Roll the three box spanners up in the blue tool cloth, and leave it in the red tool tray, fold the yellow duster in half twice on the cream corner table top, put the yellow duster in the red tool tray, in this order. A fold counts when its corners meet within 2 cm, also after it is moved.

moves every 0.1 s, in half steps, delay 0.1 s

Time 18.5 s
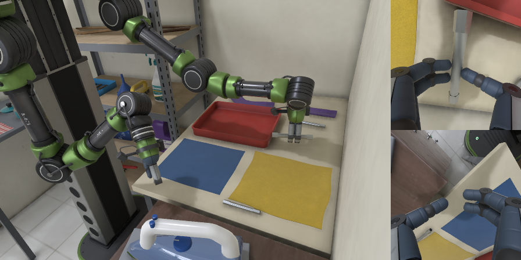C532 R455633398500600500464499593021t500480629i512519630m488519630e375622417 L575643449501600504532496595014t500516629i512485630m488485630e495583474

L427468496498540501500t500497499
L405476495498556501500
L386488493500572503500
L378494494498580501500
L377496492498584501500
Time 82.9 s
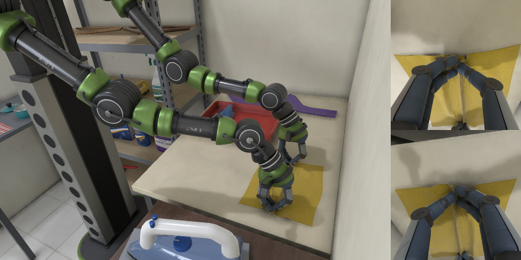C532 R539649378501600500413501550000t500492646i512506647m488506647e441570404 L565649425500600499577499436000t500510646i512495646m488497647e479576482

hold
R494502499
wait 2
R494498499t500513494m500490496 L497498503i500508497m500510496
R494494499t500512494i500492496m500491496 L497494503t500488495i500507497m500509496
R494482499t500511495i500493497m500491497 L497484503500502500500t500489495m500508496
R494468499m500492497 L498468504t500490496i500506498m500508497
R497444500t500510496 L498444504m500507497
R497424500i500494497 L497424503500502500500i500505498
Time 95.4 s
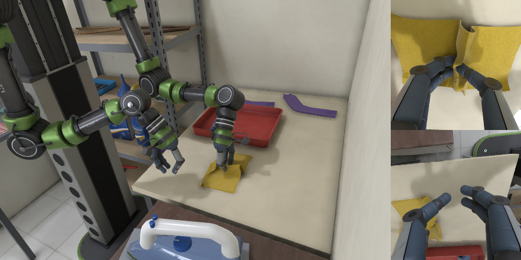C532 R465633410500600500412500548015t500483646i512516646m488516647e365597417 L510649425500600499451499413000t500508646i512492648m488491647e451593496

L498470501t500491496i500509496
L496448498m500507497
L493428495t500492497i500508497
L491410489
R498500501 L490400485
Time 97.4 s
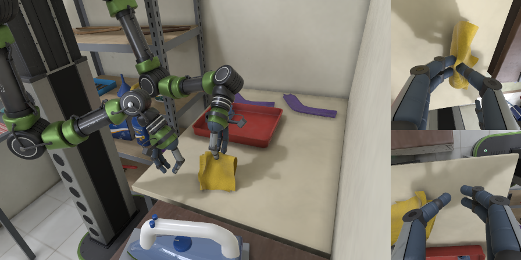C532 R465633410500600500412500548015t500483646i512516646m488516647e365597417 L505630419489597479454476415000t500508646i512492647m488490647e451593496

L538546572488500507500
L535552567489500506500
L534554563493500504500
L527550555494500502500
L522544546
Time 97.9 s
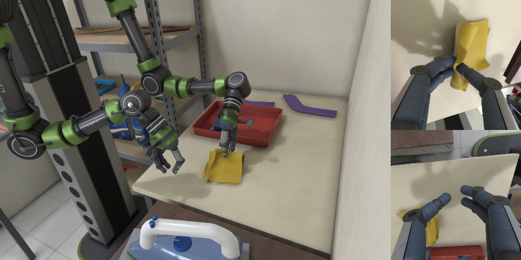C532 R465633410500600500412500548015t500483646i512516646m488516647e365597417 L513641434484594471455466417000t500508646i512492647m488490647e452594502

L518538537
L515532531
L511522522
L506512513t500493497
L502506506t500496498i500504498m500503498
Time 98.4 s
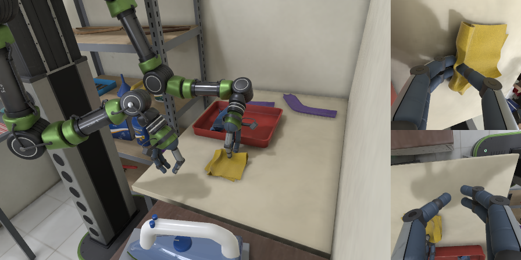C532 R465633410500600500412500548015t500483646i512516646m488516647e365597417 L517648441484594469455465418000t500508646i512492647m488491647e454594504

Lt500503499i500498499m500498499
L498500501t500507499i500494499m500495499
Lt500508500i500493500m500494500
Lt500506500i500494500
Lt500502500i500497500m500498500
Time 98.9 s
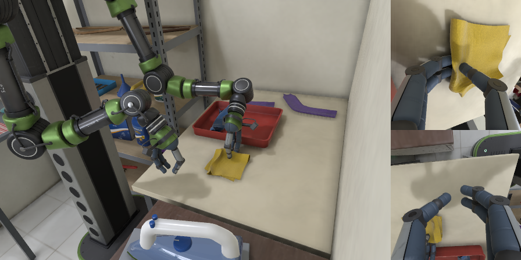C532 R465634410500600500412500548015t500483646i512516646m488516647e365597417 L517649441484594470455466417009t500514645i512488647m488487646e454594504

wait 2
L497494500
L497488500
L497474500506500498500
L497464500512500493500t500504500i500496500m500495500
L497460497527500486500t500510500i500490500m500490500
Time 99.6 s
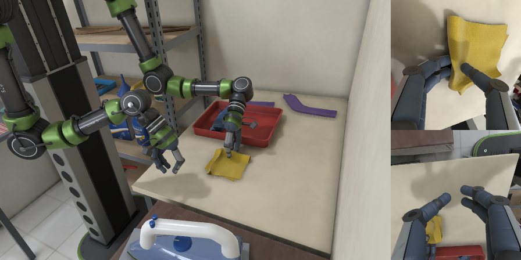C532 R465634410500600500412500548015t500483646i512516646m488516647e365597417 L517647441484594470455466417014t500516645i512485647m488485646e453594504

L496464495541500477500
L496470495542500476500
L497478497538500480500
L499488498
L499494498511500494500
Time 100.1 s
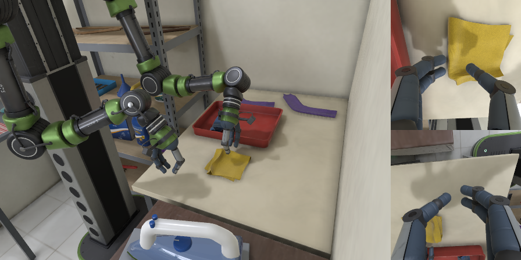C532 R465634410500600500412500548015t500483646i512516646m488516647e365597417 L517640441498600495452494412033t500526646i512476647m488476647e451594501

hold
hold
hold
R508502506t500492500i500508500m500508500
R520506515501500502500t500483500i500516500m500517500
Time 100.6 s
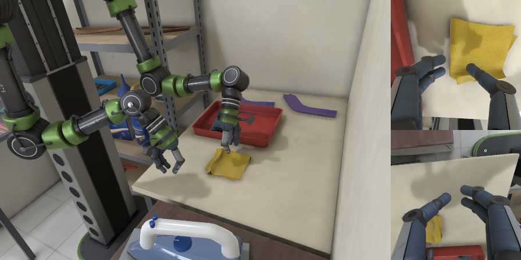C532 R465634410500600500412500548015t500483646i512516646m488516647e365597417 L517640441500600500452500412034t500526646i512475647m488475647e451594501

R537514526501500504500t500479500i500521500m500521500
R550518536502500506500
R561522543502500506500
R564522546504502507500m500504500
R564522546
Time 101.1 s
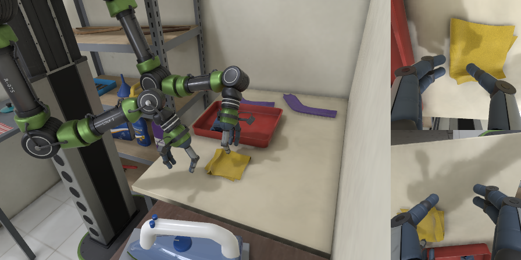C532 R475637417497600502412496548058t500462646i512537646m488537647e375598417 L517640441500600500452500412034t500526646i512475647m488475647e451594501

R561522543504500505500
R550518536504500505500
R536512528
R518506516
hold
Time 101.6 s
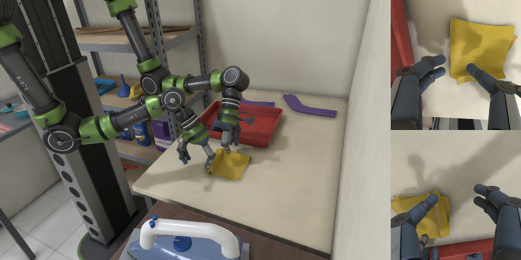C532 R486641425492600504413492549059t500461646i512538646m488538647e390596419 L517640441500600500452500412034t500526646i512475647m488475647e451594501

R501500502
hold
hold
R503494497499494496500t500504500i500496500m500496500
R509490495495488491500t500512500i500488500m500488500
R516488492494482487500t500512500m500488500
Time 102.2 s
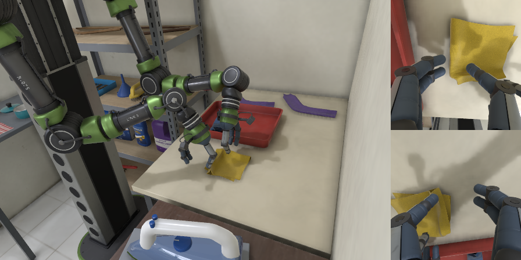C532 R487641425494600503412493547056t500463646i512536646m488536647e391596419 L517640441500600500452500412034t500526646i512475647m488475647e451594501

R522490489494482487500t500512500i500488500m500488500
R528494487497488490500t500502500i500499500m500499500
R530498486t500505498i500497499m500496499
R530500489t500504500i500497500m500496500
R527504488t500505500i500495500m500495500
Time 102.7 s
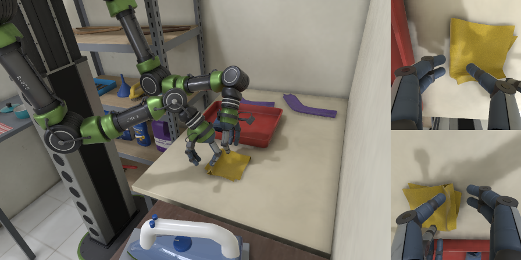C532 R493640423501600500408501539032t500475645i512525646m488525646e391596419 L517640441500600500452500412034t500526646i512475647m488475647e451594501

R522506492m500495500
R515510493t500501500i500500501m500499500
R506516498t500504499i500497499m500497499
R502518499t500501500i500497500m500499500
R500520500t500502499i500497499m500498499
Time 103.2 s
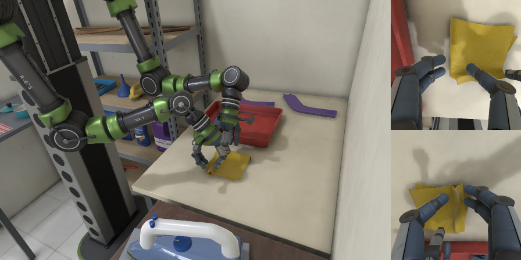C532 R497643421501600500408501539023t500480645i512521646m488520646e395596419 L517640441500600500452500412034t500526646i512475647m488475647e451594501

R499520498t500505498i500496499m500496499
R497518500t500499500i500499500m500500501
R497514500t500502501i500497501m500498501
R498508501t500501502i500497501m500497501
R498504501t500503501i500496500m500495500
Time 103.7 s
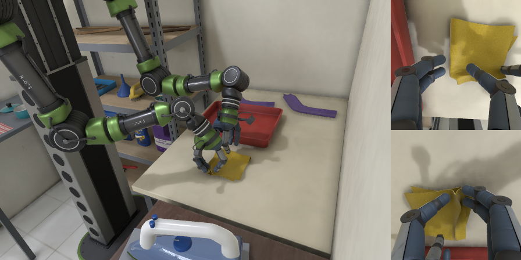C532 R497647421501600500408501539018t500482645i512518647m488518647e395596419 L517640441500600500452500412034t500526646i512475647m488475647e451594501

Rt500504500i500495500m500495500
Rt500505500i500495500m500495500
Rt500505500i500495500m500495500
Rt500505500i500495500m500494500
Rt500505500i500495500m500494500
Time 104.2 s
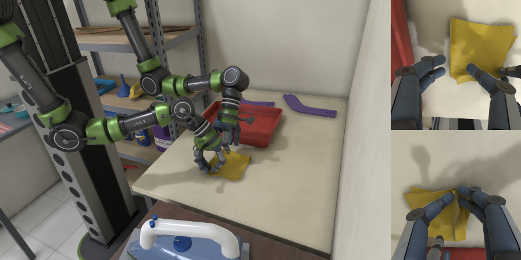C532 R497647421501600500408501539005t500489646i512511647m488511647e395596419 L517640441500600500452500412034t500526646i512475647m488475647e451594501

Rt500505500i500495500m500494500
Rt500505500i500495500m500494500
Rt500506500i500494500m500494500
Rt500507499i500494499m500494499
Rt500505498i500496498m500495498
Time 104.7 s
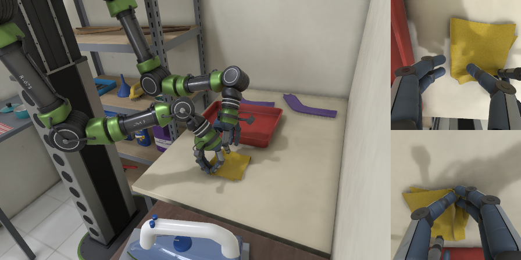C532 R497647421501600500408501539000t500492647i512506648m488506649e395596419 L517640441500600500452500412034t500526646i512475647m488475647e451594501

Rt500509496i500493497m500491496
Rt500512494i500490496m500488495
Rt500513494i500489496m500488495
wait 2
R497498500
R497494500
R494490502
R493488504498504501500
R488490505498508501500
R487492506499514498500
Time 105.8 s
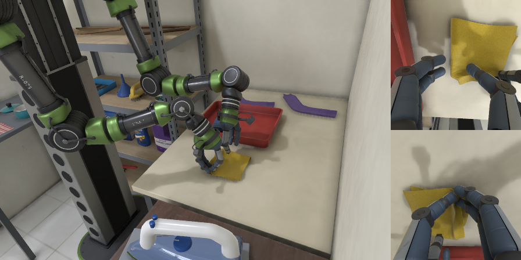C532 R497646422501600500408501539000t500493647i512505648m488505648e394596419 L517640441500600500452500412034t500526646i512475647m488475647e451594501

R484496505499516498500
R482498507500518500500
R485500507500516500500
R488500505500512500500
R493500504500508500500
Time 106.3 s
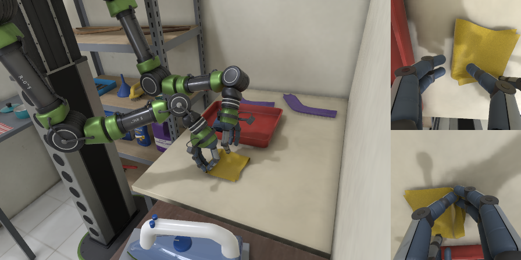C532 R494645423501600499413501550000t500493647i512505648m488505648e393596420 L517640441500600500452500412034t500526646i512475647m488475647e451594501

hold
hold
hold
R498500501i500491496
R498502501t500512495m500489496
R500508500t500511495i500492496m500490496
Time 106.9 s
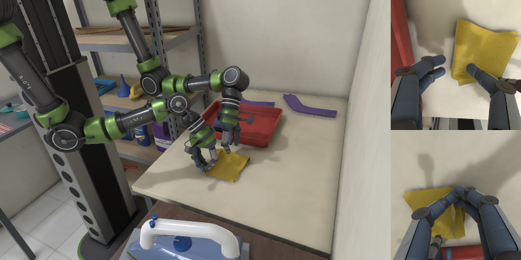C532 R493645423501600499415501553000t500493647i512505648m488505648e392596420 L517640441500600500452500412034t500526646i512475647m488475647e451594501

R500510500
R500510500
R498508501t500510496i500493497m500491496
R497504503t500506497i500496498m500495497
R495502504t500498498i500504499m500503498
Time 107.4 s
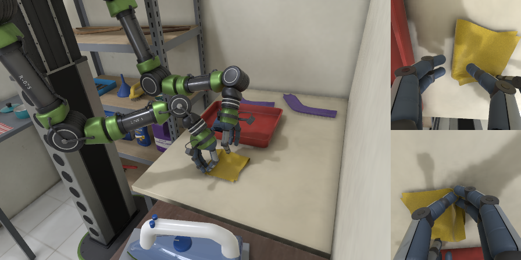C532 R494647423501600499415501553000t500493647i512505648m488505649e393596420 L517640441500600500452500412034t500526646i512475647m488475647e451594501

R493500504t500492499i500508499m500509498
R491498505t500491499i500509499m500509499
hold
R494498502t500497500i500503500
R496498501
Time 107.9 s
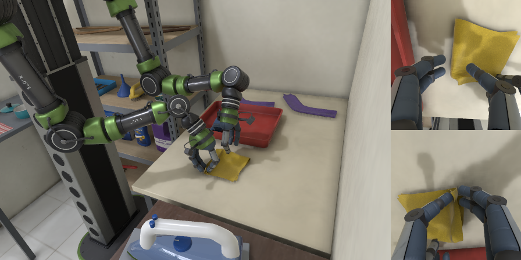C532 R493648424501600499415501553011t500485646i512513646m488513647e392596420 L517640441500600500452500412034t500526646i512475647m488475647e451594501

hold
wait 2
R499494498
R500492497
R498486491499504498500
R496484485497506497500
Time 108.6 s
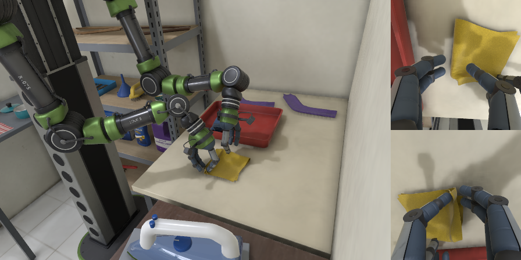C532 R492647424501600499415501553013t500484646i512514647m488514647e392596420 L517640441500600500452500412034t500526646i512475647m488475647e451594501

R494486479496510495500
R491488476496512493500
R489492478496512493500
R490494482
R494496489497504497500
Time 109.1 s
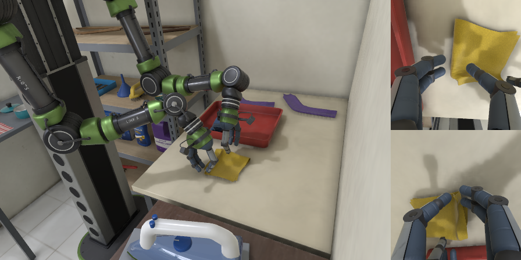C532 R491644420504600497419505558013t500484646i512514647m488514647e389597419 L517640441500600500452500412034t500526646i512475647m488475647e451594501

R497498497
hold
hold
hold
R500502500502500499500
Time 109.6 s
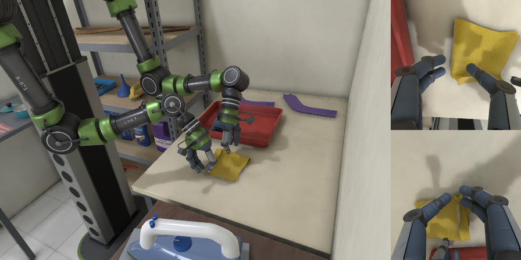C532 R491644419506600496420507560013t500484646i512514647m488514647e388597419 L517640441500600500452500412034t500526646i512475647m488475647e451594501

R500508500505500496500
R504516499508500494500
R506520498509500495500
R506522498507500496500
R505520496505500496500
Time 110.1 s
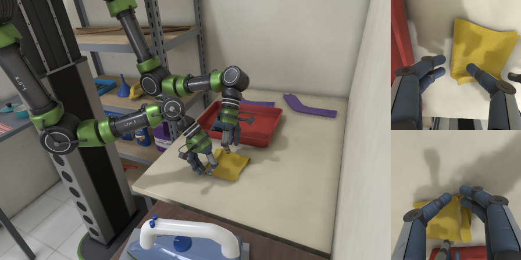C532 R492647418508600500420506560013t500484646i512514647m488514647e388597419 L517640441500600500452500412034t500526646i512475647m488475647e451594501

R503516497
R502512499
R498508501
R494506502
R490504503
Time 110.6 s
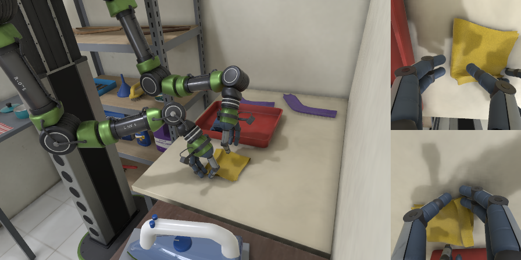C532 R493650418510600502420507560012t500484646i512514646m488514647e388597418 L517640441500600500452500412034t500526646i512475647m488475647e451594501

R488504505
R488504505i500503501
Ri500504502
R491502502i500505502
Rm500503501
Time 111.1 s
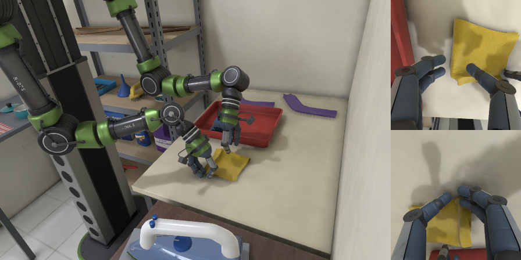C532 R492650419510599502420507560010t500484646i512511645m488512646e386597418 L517640441500600500452500412034t500526646i512475647m488475647e451594501

Ri500506503
Ri500507503m500504501
hold
Ri500508503
R495504504m500503501
R494504505i500509503
R492504509
R492504509
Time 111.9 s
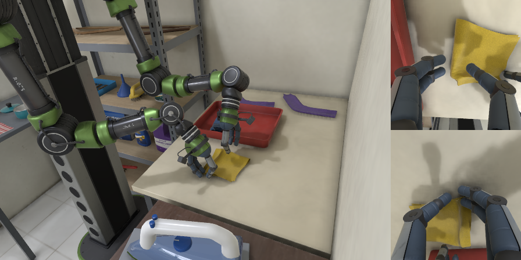C532 R491650419510599502420507560012t500484646i512512646m488515646e386597418 L517640441500600500452500412034t500526646i512475647m488475647e451594501

R492502509i500510503
R491500508m500502501
R491496505i500510503
R491488502m500501501 L498498501
R489476499m500499500
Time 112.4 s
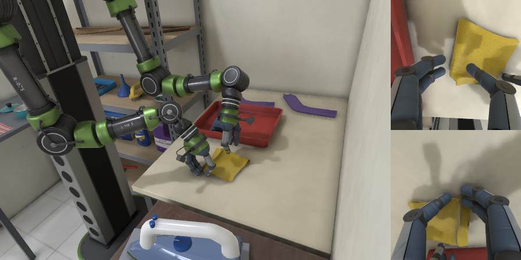C532 R490649421510600502420507560015t500484646i512517647m488516647e385597418 L517640441500600500452500412034t500526646i512475647m488475647e451594501

R483466496i500501501
R470458488500500503500i500495498m500498499
R454458481499500506500i500493498
R434458474499500508500i500494498
R419462468498500510500
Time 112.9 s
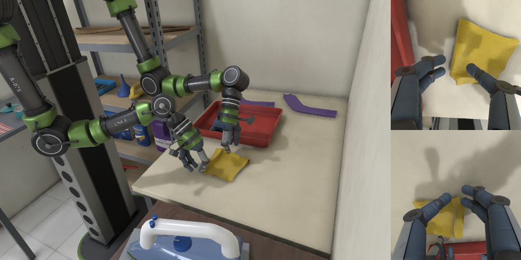C532 R484642418508600501420505560014t500484646i512517647m488515647e381597418 L517640441500600500452500412034t500526646i512475647m488475647e451594501

R414462464498500510500
R415466466498500510500
R430472472499500508500
R449480479498500507500
R473488489
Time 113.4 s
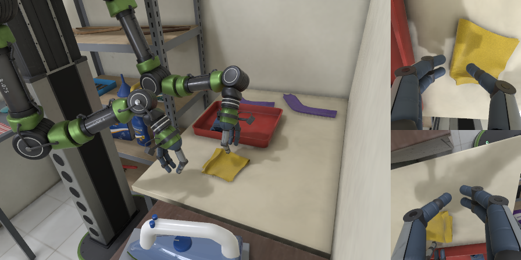C532 R467634411501600500420501560013t500484646i512515647m488515647e369597417 L517640441500600500452500412034t500526646i512475647m488475647e451594501

R486494496500500503500
hold
R498500501
hold
L497500500t500497500i500503500m500503500
L497508500500502500500t500496499i500503499
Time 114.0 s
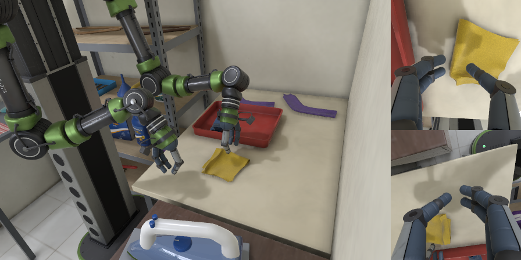C532 R465634410500600500420500560013t500484646i512515647m488515647e367597417 L517640441500600500452500412034t500526646i512475647m488475647e451594501

L497518500500506500500t500497500i500503500
L499530498500508500500t500497499
L499536496502510499500t500499500
L499538498502508499500
L499534498t500501501
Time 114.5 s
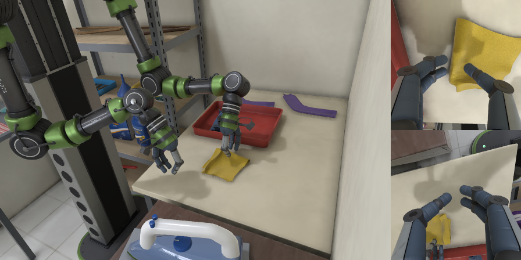C532 R465634410500600500420500560013t500484646i512515647m488515647e367597417 L517645441500600500448500415027t500522645i512478647m488478646e452594500

L498528501500502500500
L497520500
L497512500
L497510500t500496500i500504500m500504500
L497510500i500505500m500505500
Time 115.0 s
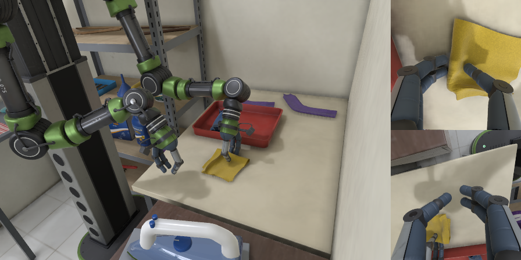C532 R465634410500600500420500560013t500484646i512515647m488515647e367597417 L517649440500600500447500416026t500521645i512478647m488478646e452593500

L496510498t500496501i500505500
L496508498t500502501i500505500m500505500
L496508498i500505500m500505500
L496508498i500505500m500505500
L495508497i500506500m500505500
